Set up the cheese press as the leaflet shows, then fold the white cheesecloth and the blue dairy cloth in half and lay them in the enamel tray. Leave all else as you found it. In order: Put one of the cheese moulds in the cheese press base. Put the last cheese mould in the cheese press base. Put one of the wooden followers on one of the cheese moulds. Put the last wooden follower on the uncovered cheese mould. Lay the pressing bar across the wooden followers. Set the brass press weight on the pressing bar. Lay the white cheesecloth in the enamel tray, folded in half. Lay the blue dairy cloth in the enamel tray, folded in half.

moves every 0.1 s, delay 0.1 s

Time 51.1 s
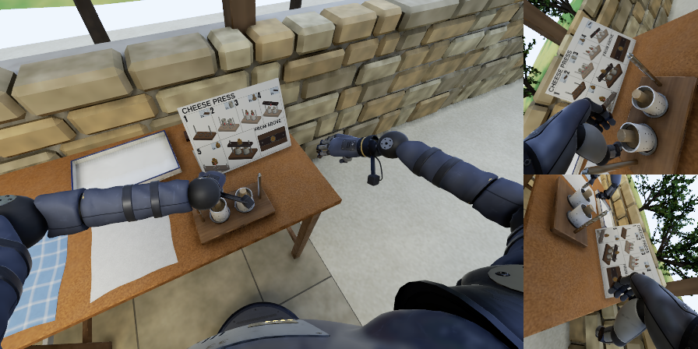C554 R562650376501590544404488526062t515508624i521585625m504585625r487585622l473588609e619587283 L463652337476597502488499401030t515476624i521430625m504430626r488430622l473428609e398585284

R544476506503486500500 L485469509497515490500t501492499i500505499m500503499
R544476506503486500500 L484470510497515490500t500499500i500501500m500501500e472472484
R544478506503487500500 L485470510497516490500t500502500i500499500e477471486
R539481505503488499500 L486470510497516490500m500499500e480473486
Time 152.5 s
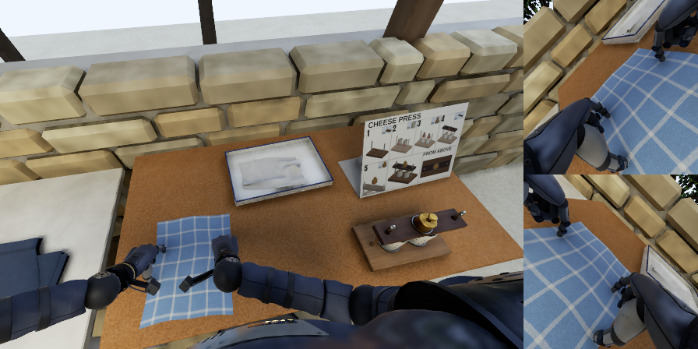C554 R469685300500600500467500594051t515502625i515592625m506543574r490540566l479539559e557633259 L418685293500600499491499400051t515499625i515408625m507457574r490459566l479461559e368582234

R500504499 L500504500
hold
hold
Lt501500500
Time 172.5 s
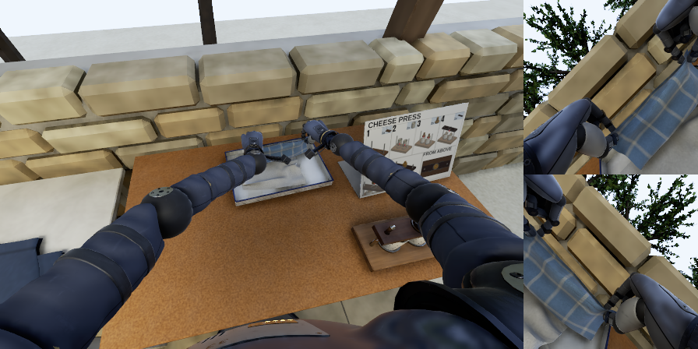C554 R544660411488589544457455579000t512535624i517548624m507545562r490543556l478542551e588602302 L493660397489589544500545411000t516460622i517446624m507455563r490458556l478459551e455594295

R507521478497500499500 L505520479497498499500
R506520478497500499500 L505520478496499500500
R506520478497500499500 L505520479496499500500
R506519481497500499500 L505518481497500499500e498507495
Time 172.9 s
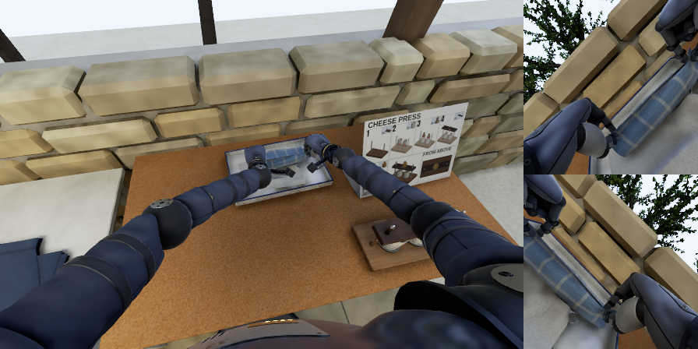C554 R547671400489591539457460581000t512535624i517548624m507545562r490543556l478542551e591608295 L496671387489591539503539408000t516460622i517446624m507455563r490458556l478459551e454600291

R505517483497500499500 L505516483498500499500e498505496
R504513487497499499500 L503513487498500499500
R503509490497499499500 L502510490497500499500
R502507493498500499500 L501508492497500500500
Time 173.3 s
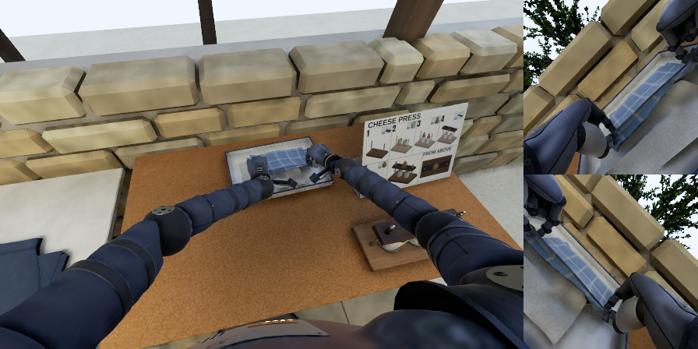C554 R549677394490593535456464583000t512535624i517548624m507545562r490543556l478542551e593610290 L498677380490593536504536407000t516460622i517446624m507455563r490458556l478459551e454603289

R501507494498500499500 L501507494498500500500
R501504497
R501501499
L500500500
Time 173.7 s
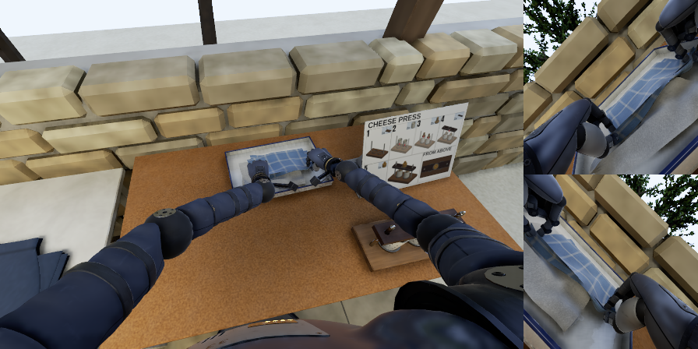C554 R549680391491594533456466583000t512535624i517548624m507545562r490543556l478542551e594611289 L499680378490594533504534406000t516460622i517446624m507455563r490458556l478459551e454604288

hold
Ri504481491 L499499500499500500500r500499500
Rt505516494i502490495m500499503r500499502l500499501 Lt501491497i502510496m500500502r500500502l500500501
Rt504502499i499507500m500498507r500498506l501498505 Lt500505501i500496500m500500504r500502506l501501503
Rt503491500i498519501m500500508 L499500501t499515502i498486501m500502508r500502505l501502507
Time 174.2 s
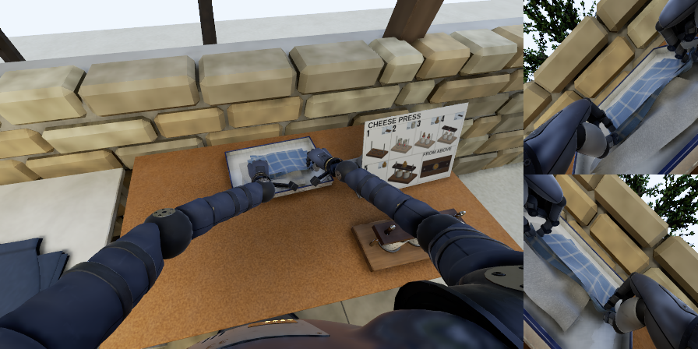C554 R550680391491594533456467583000t512535624i517549624m507544564r490542557l478541552e594611289 L499680377490594532504533406000t516460622i517445624m507455564r490458557l478459552e454604288

Rt504489501i498521501m500501507r500499507l501499506 Lt499517502i498485502m499501509r500502507l500501504
Rt501489501m500500502 Lt499512501i498489501
Rt500496500i499506500m500500502r500499503l500499502 Lm500500502l500500502
Ri499500500m500500502r500500502l500500501 Lt500501500m500500501r500500502
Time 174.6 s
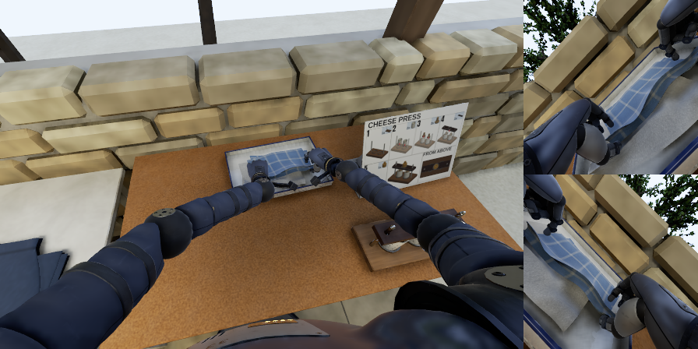C554 R550680391491594533456467583018t515524625i515570625m507544572r490541565l479539559e594610289 L499680378490594532504533406017t515475624i515431625m506457573r490460565l478460557e454604288

Ri500499500l500500501
Rm500500502 Ll501500501
Li500501500
hold
Ll500500501
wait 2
R499500500
hold
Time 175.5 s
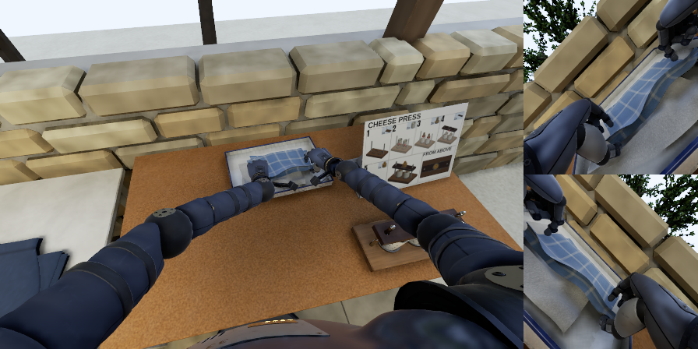C554 R550680391491594533456467583018t515524624i515570625m507544574r490541566l479539560e594610289 L499680378490594532504533406017t515476624i515431625m506457574r490460566l478461560e454604288

hold
R500500499
hold
hold
hold
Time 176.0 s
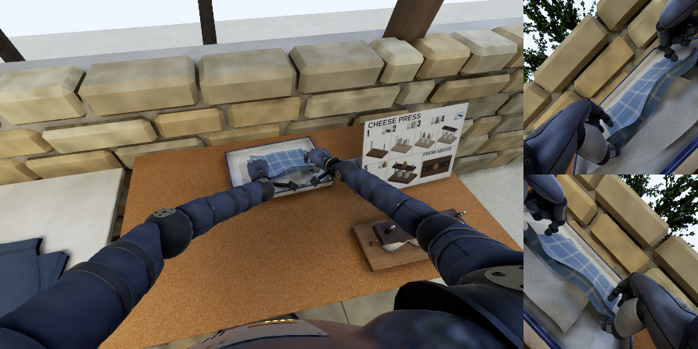C554 R549680391491594533456467583018t515524624i515570625m507544574r490541566l479539560e594611289 L499680378490594532504533406017t515476624i515431625m506457574r490460566l478461560e454604288

R501497494 L502497493
R503494488 L503493487
R503495489 L502488487e482507496
L499484491t500505500i500495500
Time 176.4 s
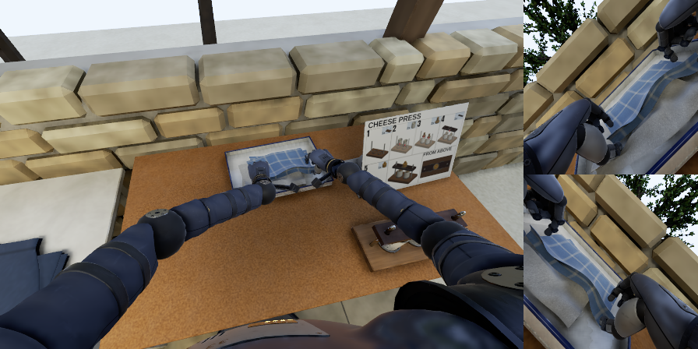C554 R550678388491594533456467583018t515524624i515570625m507544574r490541566l479539560e595612285 L500678374490594533504533406017t515476624i515431625m506457574r490460566l478461560e451604288

R500499499 L487478492499500499500t500510500i500490500
L474472491497501499500
L463473489495500499500
L457476488495500498500e447488498
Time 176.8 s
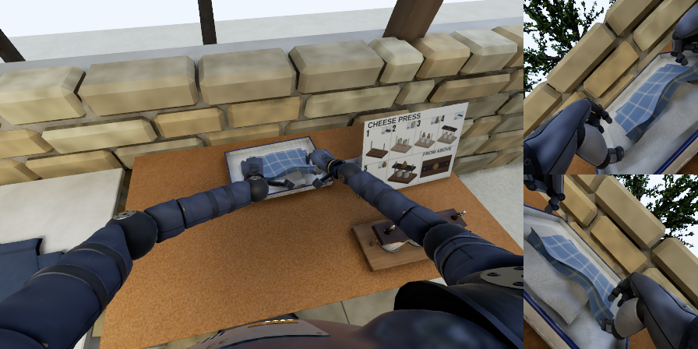C554 R550678387491594533456467583018t515524624i515570625m507544575r490541566l479539560e596612284 L492667370491595530504530405030t515484624i515422625m506457574r490460566l478461560e436605287

L455478487495500498500
R500499499 L455478486494500499500
R500493497 L457478483494501499500
R500485494499500500500t500495500i500504500 L458478480495501498500e453482486
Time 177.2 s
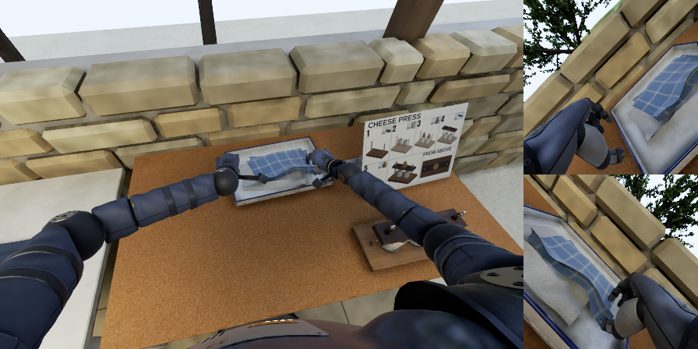C554 R550677387491594533456467583018t515524624i515570625m507544575r490541566l479539560e596612284 L473657364494597523505523403032t515486624i515421625m506457574r490460566l478461560e414600285

R496472490497501500500t500490500i500510500 L457479478495500498500e455479484
R492461485494503499500i500509500 L457479478494500499500
R489457482492504498500 L458478479494500499500
R486458480491504498500 L458478479494500499500
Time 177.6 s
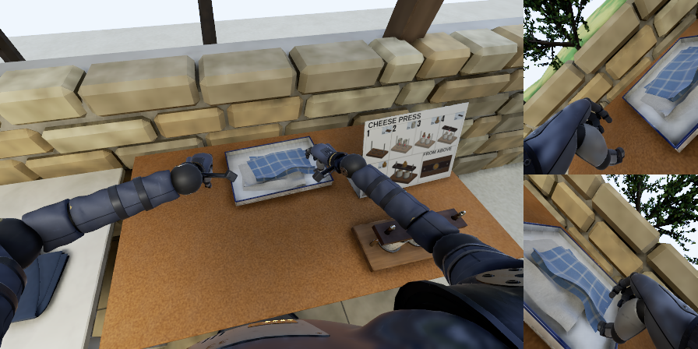C554 R548664382493596527458472586031t515516624i515579626m507544575r490541566l479539560e599613279 L455648354496599515504515401032t515486624i515421625m506457574r490460566l478461560e394591277

R486459477490504498500 L458478479495500498500
R487459474490504498500 L458478479495500498500e467473472
R487459471490504498500 L459479479494500499500
R488461470490503498500 L461479479495500499500
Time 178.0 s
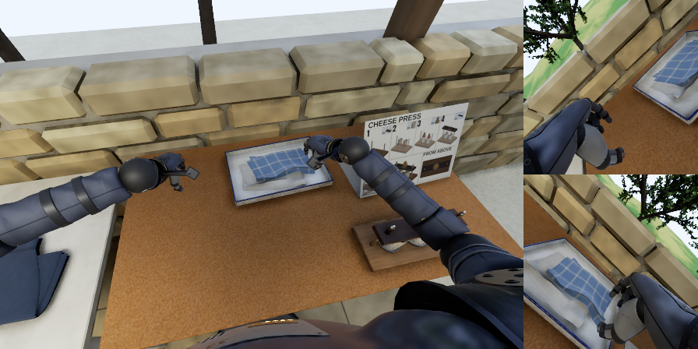C554 R542645371497599514463486592032t515514624i515579626m507544575r490541566l479539560e602611278 L436638344498600508505508400032t515486624i515421625m506457574r490460566l478461560e378581265

R490466473491503499500 L465482482496500499500
R492471478493503499500 L471485486496501499500
R494479485494502499500 L480489490497500499500
R496488491 L488493494498500499500
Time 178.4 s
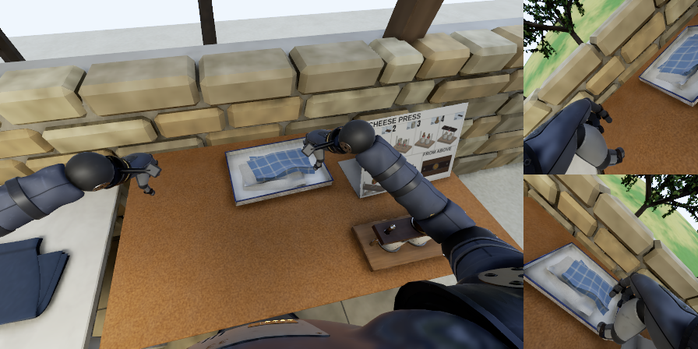C554 R539632360499600504468496595032t515514624i515579626m507544575r490541566l479539560e603609282 L423631337500600502504502400032t515486624i515421625m506457574r490460566l478461560e369572253

R497495495498500500500 L494497498
hold
R500500500 L500500500
hold
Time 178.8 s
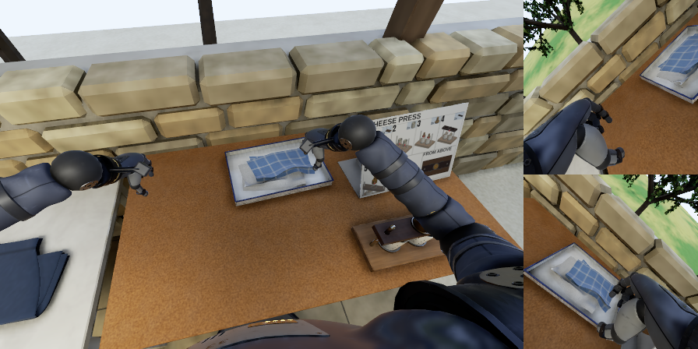C554 R537629357500600500468500595032t515514624i515579626m507544575r490541566l479539560e602608283 L420629335501600500504500400032t515486624i515421625m506457574r490460566l478461560e367570249

hold
hold
hold
hold
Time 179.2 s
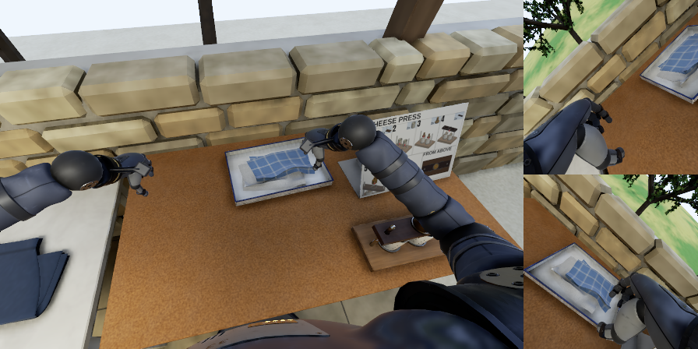C554 R537629357500600500468500595032t515514624i515579626m507544575r490541566l479539560e602608283 L420629335501600500504500400032t515486624i515421625m506457574r490460566l478461560e367570250

hold
hold
hold
hold
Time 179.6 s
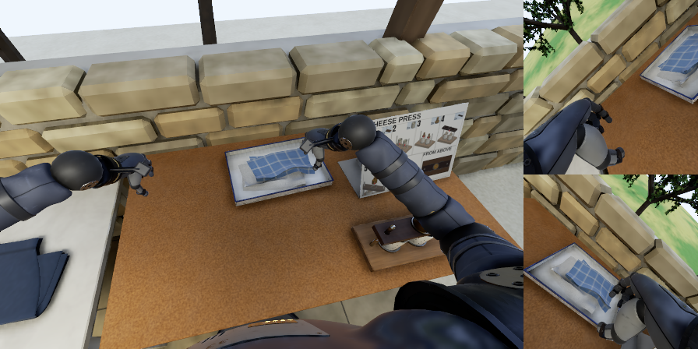C554 R537629357500600500468500595032t515514624i515579626m507544575r490541566l479539560e602608283 L420629335501600500504500400032t515486624i515421625m506457574r490460566l478461560e367570250

done
